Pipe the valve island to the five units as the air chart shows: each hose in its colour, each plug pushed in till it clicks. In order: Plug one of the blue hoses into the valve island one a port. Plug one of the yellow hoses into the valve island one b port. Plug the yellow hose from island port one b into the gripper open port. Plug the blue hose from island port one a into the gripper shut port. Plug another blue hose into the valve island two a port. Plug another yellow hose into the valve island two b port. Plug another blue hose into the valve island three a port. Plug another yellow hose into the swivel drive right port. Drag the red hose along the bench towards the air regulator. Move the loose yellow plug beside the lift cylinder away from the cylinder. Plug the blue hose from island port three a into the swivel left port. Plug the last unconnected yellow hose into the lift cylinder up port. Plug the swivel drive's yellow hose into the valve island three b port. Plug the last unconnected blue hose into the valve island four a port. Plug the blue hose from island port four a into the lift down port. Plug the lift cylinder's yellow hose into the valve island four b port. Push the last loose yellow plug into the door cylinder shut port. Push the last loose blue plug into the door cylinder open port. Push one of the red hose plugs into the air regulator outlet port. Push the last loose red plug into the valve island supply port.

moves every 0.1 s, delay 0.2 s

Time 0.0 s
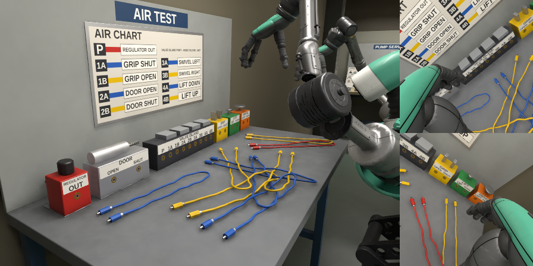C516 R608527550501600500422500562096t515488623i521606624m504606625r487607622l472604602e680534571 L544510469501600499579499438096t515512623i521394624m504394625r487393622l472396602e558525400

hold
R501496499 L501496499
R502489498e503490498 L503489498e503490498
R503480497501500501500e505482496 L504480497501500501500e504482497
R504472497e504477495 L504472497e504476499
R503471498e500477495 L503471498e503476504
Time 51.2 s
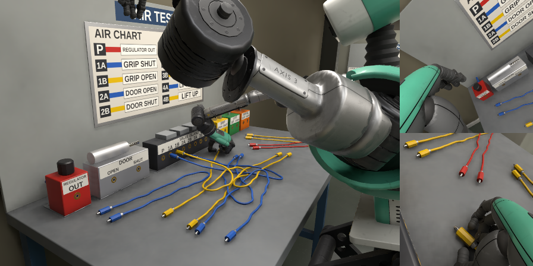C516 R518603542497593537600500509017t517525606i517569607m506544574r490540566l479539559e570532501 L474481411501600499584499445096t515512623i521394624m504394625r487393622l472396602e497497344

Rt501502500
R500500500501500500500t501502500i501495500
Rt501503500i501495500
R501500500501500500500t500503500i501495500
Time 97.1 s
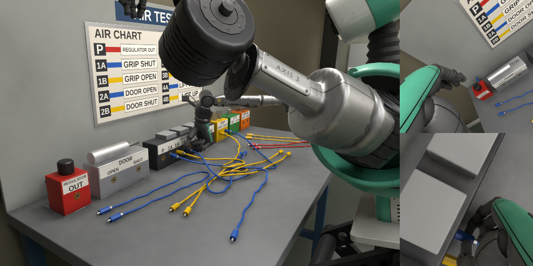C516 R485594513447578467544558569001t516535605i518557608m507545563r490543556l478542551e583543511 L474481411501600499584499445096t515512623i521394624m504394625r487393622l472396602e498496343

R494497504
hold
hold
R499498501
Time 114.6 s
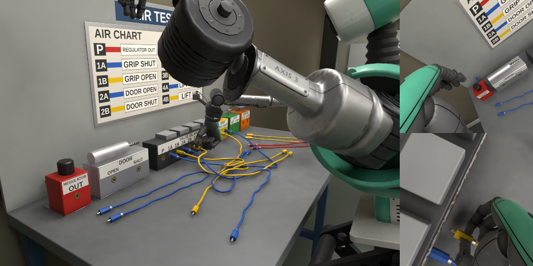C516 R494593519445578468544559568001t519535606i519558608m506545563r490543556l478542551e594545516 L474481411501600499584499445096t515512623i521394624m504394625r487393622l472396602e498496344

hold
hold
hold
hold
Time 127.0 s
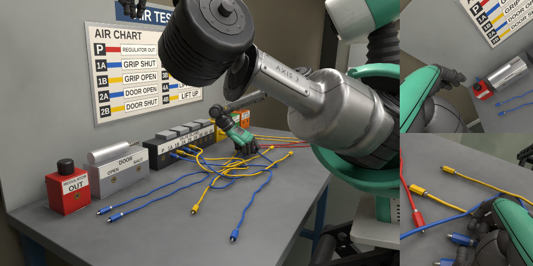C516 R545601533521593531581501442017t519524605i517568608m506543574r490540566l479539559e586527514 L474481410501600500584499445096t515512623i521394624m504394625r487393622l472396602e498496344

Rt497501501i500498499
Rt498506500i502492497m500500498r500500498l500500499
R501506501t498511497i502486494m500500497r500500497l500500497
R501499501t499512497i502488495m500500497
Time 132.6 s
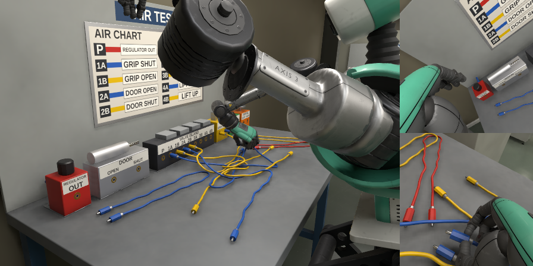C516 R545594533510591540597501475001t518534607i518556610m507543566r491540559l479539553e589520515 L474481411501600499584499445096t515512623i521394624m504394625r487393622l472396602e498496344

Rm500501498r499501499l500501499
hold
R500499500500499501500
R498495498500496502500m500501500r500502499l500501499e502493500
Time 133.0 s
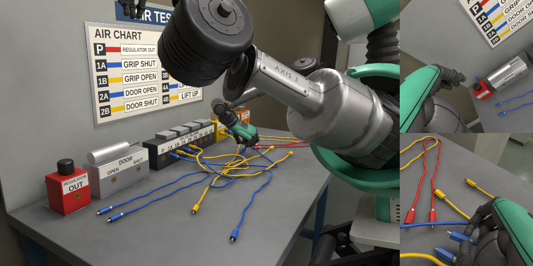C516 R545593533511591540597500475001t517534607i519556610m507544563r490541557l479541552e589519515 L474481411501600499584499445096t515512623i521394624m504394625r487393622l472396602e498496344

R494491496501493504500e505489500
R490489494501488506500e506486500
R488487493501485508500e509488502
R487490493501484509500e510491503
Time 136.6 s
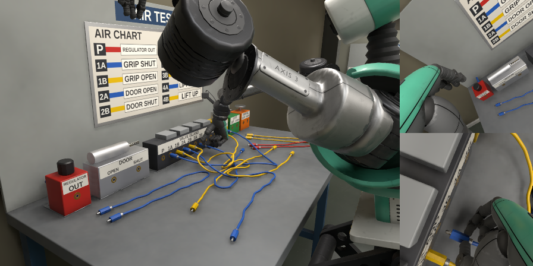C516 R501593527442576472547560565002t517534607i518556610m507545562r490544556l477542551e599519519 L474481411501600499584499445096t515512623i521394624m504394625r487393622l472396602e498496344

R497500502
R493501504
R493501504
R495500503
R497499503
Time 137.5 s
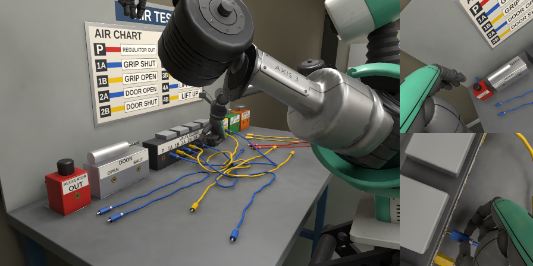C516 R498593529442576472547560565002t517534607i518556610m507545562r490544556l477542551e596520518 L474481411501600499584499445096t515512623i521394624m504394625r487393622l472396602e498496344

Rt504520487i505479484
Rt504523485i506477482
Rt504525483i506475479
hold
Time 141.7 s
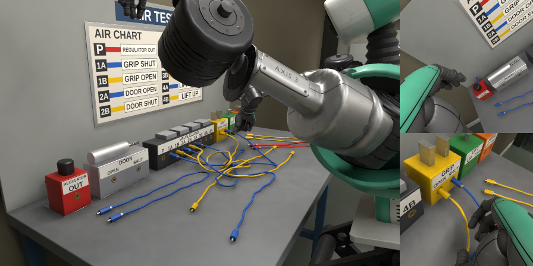C516 R533585546465593508533504594021t517522607i517572608m507543574r490540566l478539560e624516523 L474481411501600499584499445096t515512623i521394624m504394625r487393622l472396602e497497344

hold
hold
B499493499
B499482499
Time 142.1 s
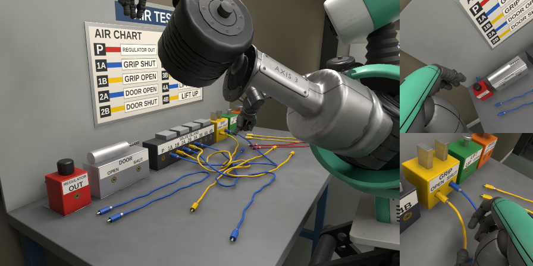C516 R534585547465593511531501595021t517522607i517572608m507543574r490540566l478539560e625517523 L474481411501600499584499445096t515512623i521394624m504394625r487393622l472396602e498497344

R502500501500500500500 B499469499
B500458499
B499450499
B499445499
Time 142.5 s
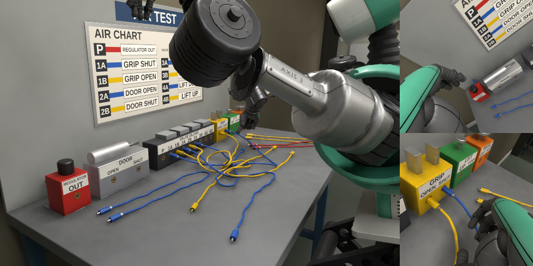C516 R538584552466593511531500595021t517522607i517572608m507543574r490540566l478539560e629517528 L477481415501600500583499445096t515512623i521394624m504394625r487393622l472396602e501497349

B499445498
B499447498
B499453499
B499462499
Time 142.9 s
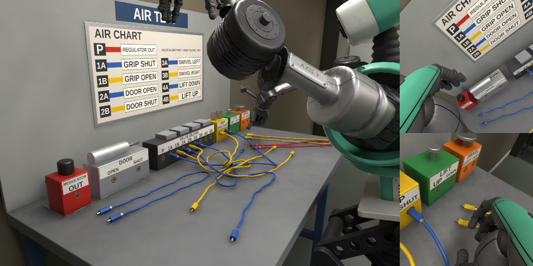C516 R554585573466593511532500595021t517522607i517572608m507543574r490540566l478539560e642517546 L492481437501600499583499444096t515512623i521394624m504394625r487393622l472396602e513497368

B499474499
B500487499
hold
hold
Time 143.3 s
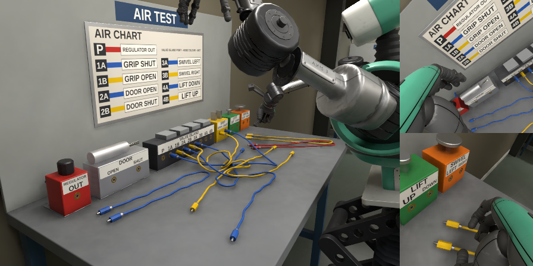C516 R562585585466593511532501595021t517522607i517572608m507543574r490540566l478539560e652517559 L501481450501600499583499444096t515512623i521394624m504394625r487393622l472396602e523497381

hold
hold
hold
hold
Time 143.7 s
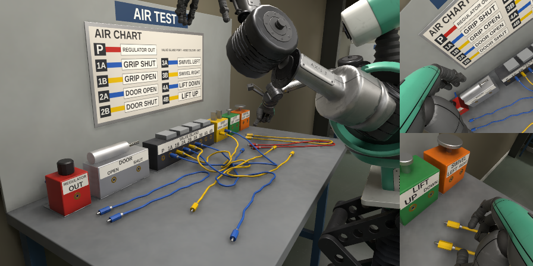C516 R562585584466593511532500595021t517522607i517572608m507543574r490540566l478539560e652517560 L500481449501600499583499444096t515512623i521394624m504394625r487393622l472396602e523497382

hold
R496508501500499500500t500502500i500498500
R493517503t501505500i501495500
R490525505500498499500
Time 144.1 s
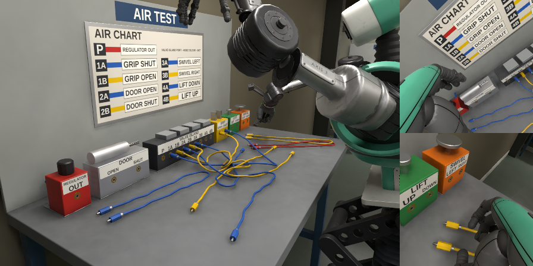C516 R562585585466593511532500595021t517522607i517572608m507543574r490540566l478539560e652517560 L500481449501600499583499444096t515512623i521394624m504394625r487393622l472396602e523497382

R488528505500497499500t500500499i500499499
R489528504t500505498i501494497m500500499r500500499l501500499
R492526503500499500500t500499500i500499500m499500500r501500500l501500500
R496520501t500501500i500498500r501500500
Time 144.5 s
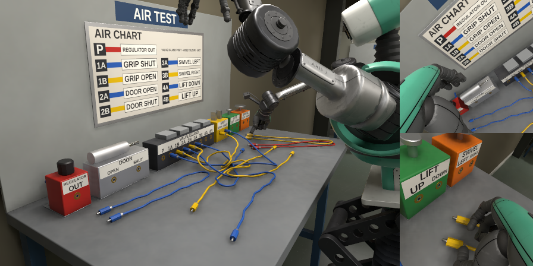C516 R558596587467594510529500596015t517525606i517568608m507543574r490540566l478539560e646519560 L500481449501600499583499444096t515512623i521394624m504394625r487393622l472396602e523497382

R499514500t500508498i501492498m500500498r500500498l500500498
R501507500t500501500i500501500m500500501r499500500l500499500
Rt500499501m500500501l500500501
hold
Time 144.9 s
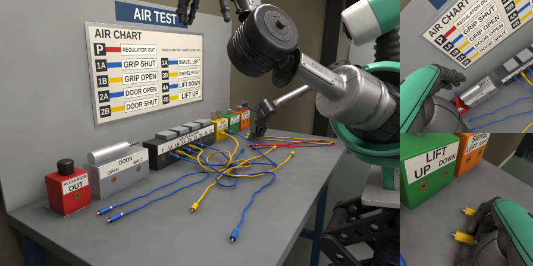C516 R556603587467594510528500596007t517531605i518561606m506543573r491540565l479539558e642523560 L500481449501600499583499444096t515512623i521394624m504394625r487393622l472396602e523497382

hold
hold
Rt500499500
hold
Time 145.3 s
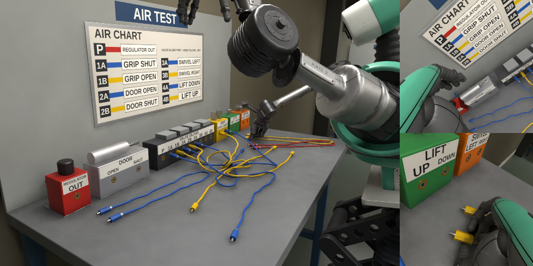C516 R556604587467594510528500596012t517528606i518566607m506543574r490540566l479539560e642523560 L500481449501600499583499444096t515512623i521394624m504394625r487393622l472396602e523497382

R499499500t500499500
hold
hold
hold
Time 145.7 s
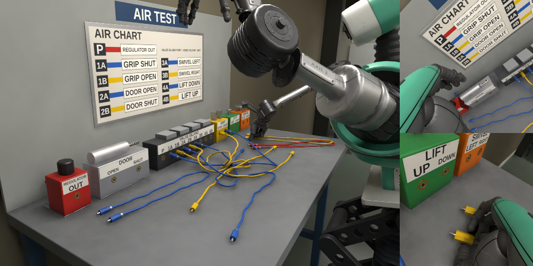C516 R556603587467594510528500596013t517527606i518566607m506543574r490540566l479539560e642523560 L500481449501600499583499444096t515512623i521394624m504394625r487393622l472396602e523497382

Rt500505500i500496500
R500500500500500501500
Ri500496500
R501499500501500501500t500502500i500495500
hold
R500500500500500501500t500502500i501495500
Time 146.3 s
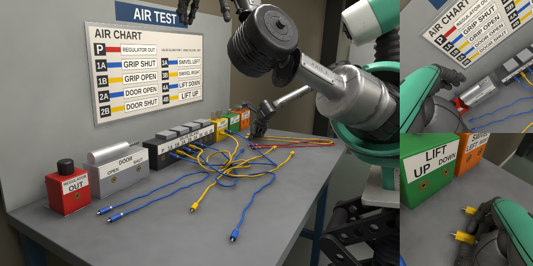C516 R556604587466593510528500596007t517532606i518563607m506543574r490540566l479539560e642523560 L500481449501600499583499444096t515512623i521394624m504394625r487393622l472396602e523497382

R500500500t500503500i501495500
R500499500500500501500t501502498i501496498l500500499
R500495500t501512493i502489492m500500497r500500498l500500498
R500491500t503520487i504482486r500500497l500500497
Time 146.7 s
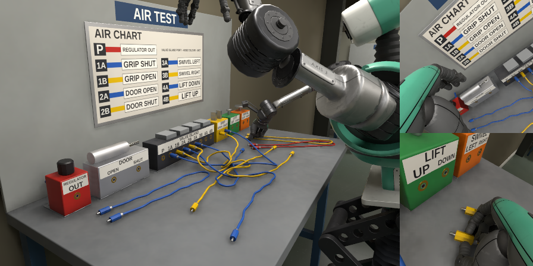C516 R556603587465593510528500596003t517533607i519559608m506543574r490540566l479539560e643523560 L500481449501600499583499444096t515512623i521394624m504394625r487393622l472396602e523497382

R500484500t503522486i505480486m500500497r500500497l501500497
R500480500t503523486i505479486m500500497r500500497
R500480500m500500497r500500497l501501498
R501484499m500500497l500500498
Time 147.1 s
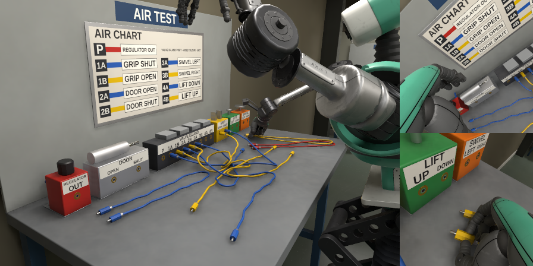C516 R556600587464593510528500596001t518535605i519557606m506543571r490540563l479539557e644522560 L500481449501600499583499444096t515512623i521394624m504394625r487393622l472396602e523497382

R500490500m500500497r500500497l500500498
R500496500m500500497l500500498
hold
Rm500500497r500501498l500501498
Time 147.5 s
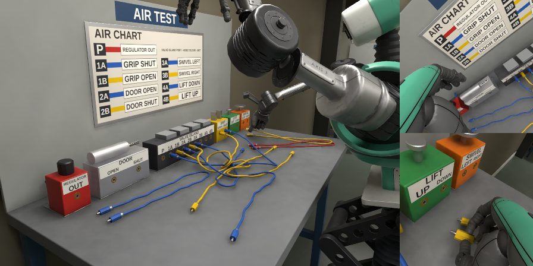C516 R556593587464593510528500596000t518535606i519557607m506543568r490540560l479540555e646520560 L500481449501600499583499444096t515512623i521394624m504394625r487393622l472396602e523497382

R501499501
R505492508500502500500
R511485517500504501500m500501499r500501499l500501499
R519484530500507501500
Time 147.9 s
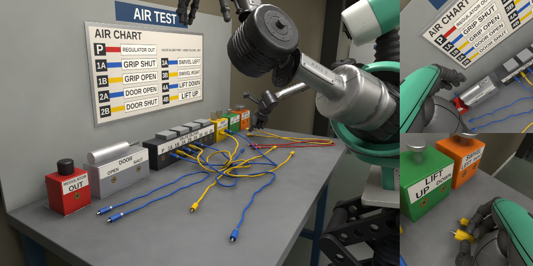C516 R556593588464593510528500596000t518535606i518557607m506543564r490541557l478541552e646520560 L500481449501600499583499444096t515512623i521394624m504394625r487393622l472396602e523497382

R525487541500510502500
R528493547501511502500m500501499r500501499
R529496548501512502500
R529499548501512502500
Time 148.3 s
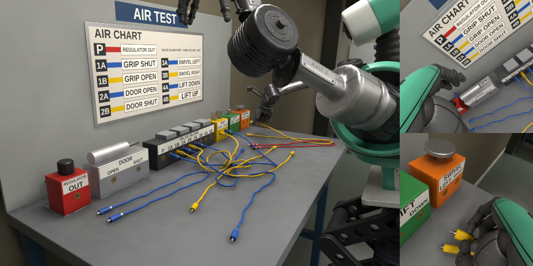C516 R564587601464592514539501592001t518535606i518557607m506544563r490542557l478542551e652520560 L500481449501600499583499444096t515512623i521394624m504394625r487393622l472396602e523497382

R525501548501511502500e502501500
R512508544501509501500
R497513537501507501500
R488515525
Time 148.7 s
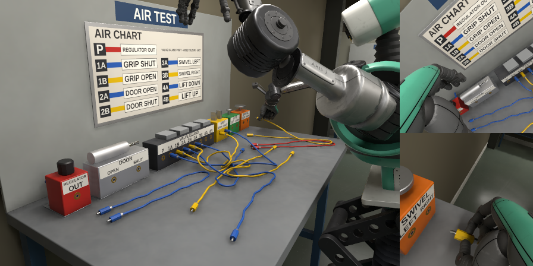C516 R575588622464591521553501585001t518535606i518557607m506545562r490542556l478542551e656522560 L500481449501600499583499444096t515512623i521394624m504394625r487393622l472396602e523497382

R485512514
R490506505
R496502501
hold
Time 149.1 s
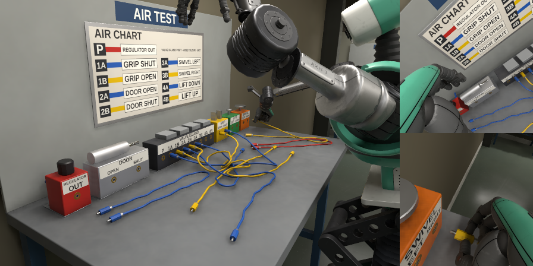C516 R571593631465591523557501582001t518535606i518557607m506545562r490542556l478542551e646524561 L500481449501600499583499444096t515512623i521394624m504394625r487393622l472396602e523497382

hold
R496503503
R492505506
R490504506
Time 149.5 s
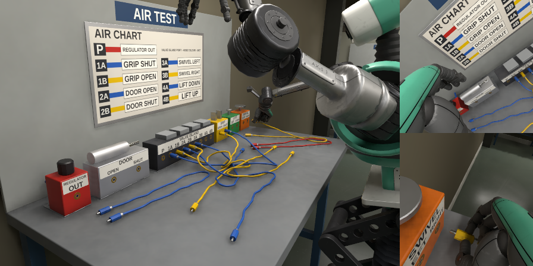C516 R571594631465591523557501582001t518535606i518557607m506545562r490542556l478542551e645524560 L500481449501600499583499444096t515512623i521394624m504394625r487393622l472396602e523496382

R491501505
R494500503
R496499503
R497498502
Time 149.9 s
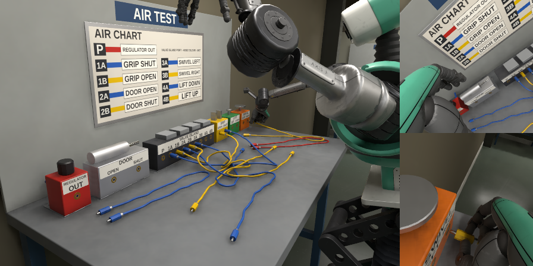C516 R567595634465591523557501582001t518535606i518557607m506545562r490542556l478542551e640525560 L500481449501600499583499444096t515512623i521394624m504394625r487393622l472396602e523497382

R497497502
hold
hold
hold
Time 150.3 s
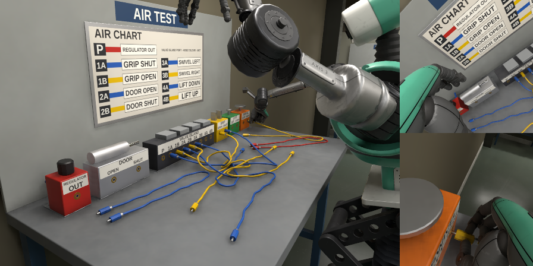C516 R566595635465591523557501582001t518535606i518558607m506545562r490542556l478542551e638526560 L500481449501600499583499444096t515512623i521394624m504394625r487393622l472396602e523497382

R497498501
R495497501
R493497502
R492497503
R490498503
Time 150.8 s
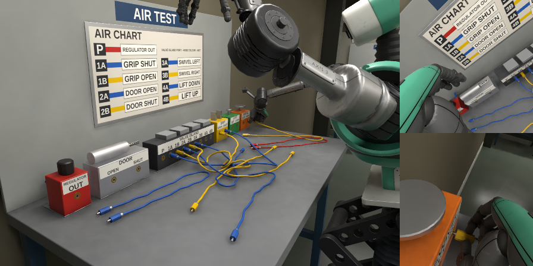C516 R566595635465591523557501582001t517535606i518558607m506545562r490542556l478542551e637526560 L500481449501600499583499444096t515512623i521394624m504394625r487393622l472396602e523497382

R489498504
R490498503
hold
hold
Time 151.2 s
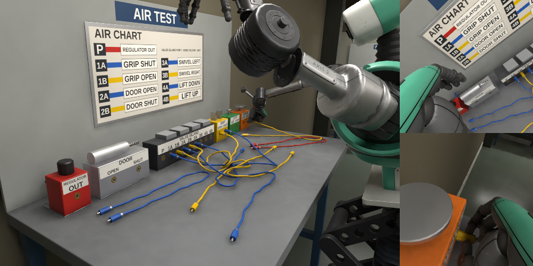C516 R565595636465591524558501582001t515535605i518558607m506545562r490542556l478542551e634526559 L501481449501600499583499444096t515512623i521394624m504394625r487393622l472396602e523496382

R498499500
R502499498
R502500497
R501499498
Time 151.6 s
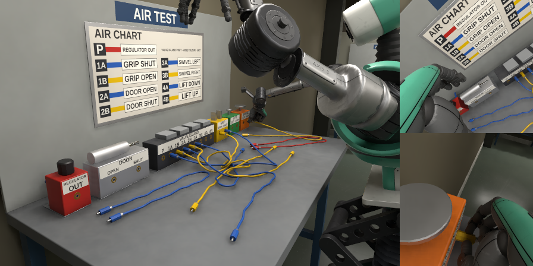C516 R565594636465591524557501582001t516535606i518558607m506545562r490542556l478542551e635526559 L501481449501600499583499444096t515512623i521394624m504394625r487393622l472396602e523497382

hold
hold
R500499499500500501500t501512493i502488493
R500499499501500501500t499500500i500499500
R501499499501500501500t500499500i500501500
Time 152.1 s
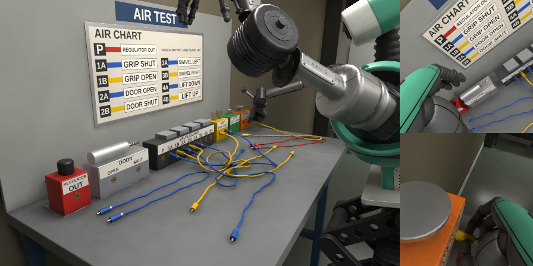C516 R565595636465591523557501582001t518535606i518558607m506545562r490542556l478542551e636526560 L500481449501600499583499444096t515512623i521394624m504394625r487393622l472396602e523497382

R501498499t500498500i500501500
R503493498t500498500i500501500
R507486495t500497499i500502499
R516479490499500499500t500492500i499509499m500499504r500500503l501498502
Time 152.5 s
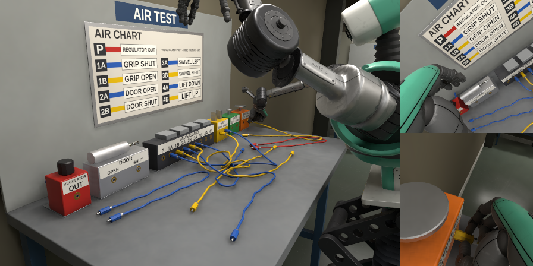C516 R565594636464590524557501582004t517533606i518560608m506545562r490542556l478542551e637526560 L500481449501600499583499444096t515512623i521394624m504394625r487393622l472396602e523497382

R525475484t499490500i498511500m500498507r500499504l501498503
R533473480i499509500m500499508r500497505l501498504e546488500
R537471477m500500507r500499506l500499505e551492497
R538469476i500501500m500500505e551498495
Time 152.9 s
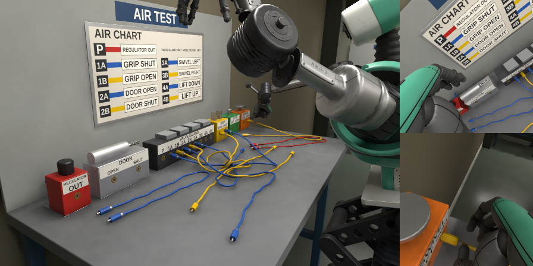C516 R571587632465591524557501582015t517526606i517568607m506544566r490542559l479540553e646522560 L500481449501600499583499444096t515512623i521394624m504394625r487393622l472396602e523497382

R537465476r500501503l500500503
R536465476r500500502
R535464477m500500501l500500502
R532466479
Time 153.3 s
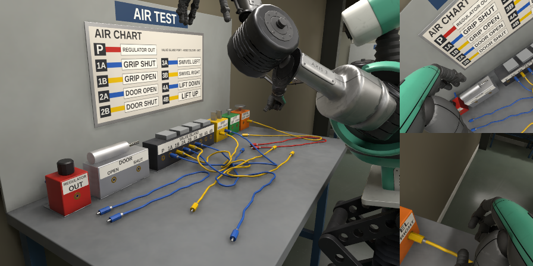C516 R586574622464590524557501582021t516522606i517572608m506543573r490541564l478539558e667521558 L500481449501600499583499444096t515512623i521394624m504394625r487393622l472396602e523497382

R529469482
R523476486
R516483490
R508491495
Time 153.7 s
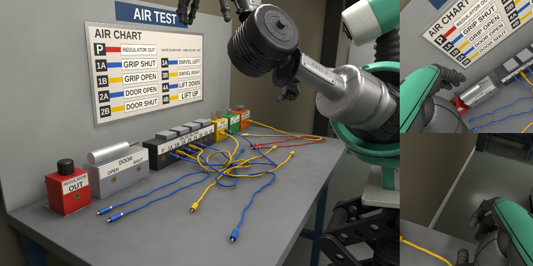C516 R597561614464590524557501582020t516522606i517571608m506543574r490540566l478539560e682526553 L500481449501600499583499444096t515512623i521394624m504394625r487393622l472396602e523497382

hold
R500500500500500499500
hold
hold
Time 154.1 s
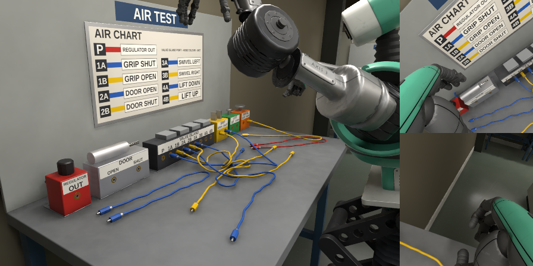C516 R603555610464590523557501582020t516522606i517571608m506543574r490540566l478539560e685528552 L500481449501600499583499444096t515512623i521394624m504394625r487393622l472396602e523497382

B500507500
B500520500
B500534500
B501546501
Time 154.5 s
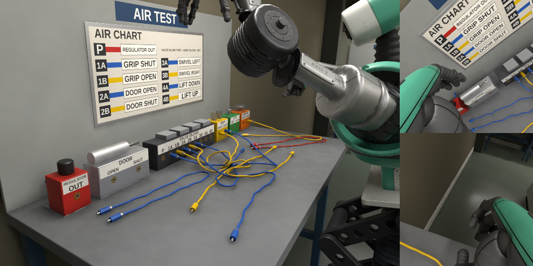C516 R603556610465591523557501582020t516522606i517571608m506543574r490540566l478539560e684528551 L500481449501600499583499444096t515512623i521394624m504394625r487393622l472396602e522497381

B501554502
B501557502
B500556501
B501551500
